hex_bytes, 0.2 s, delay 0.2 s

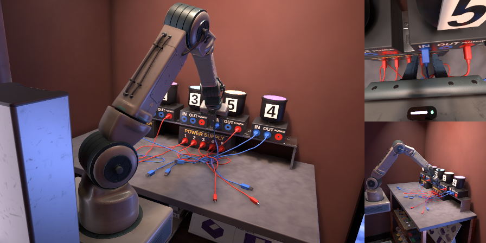R 172 350 1089, 24 82 52, 91 0 -42, 30. Base. Camera 502, 2 30 95, 100 -6 0

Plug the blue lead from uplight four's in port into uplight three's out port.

6F590872C6938099EEBAE800800800
